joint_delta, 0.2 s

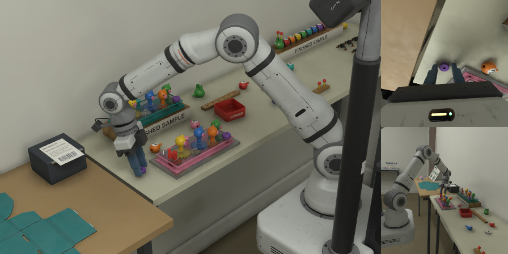R joints -37 35 90 2 69 2, 477 344 19, -21 -14 -97, 56 -83 0, 35. Torso joints 341. Camera -601 1118 945, 64 -57 -52, -68 -73 -3

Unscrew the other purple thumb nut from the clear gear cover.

R500472503499509512500
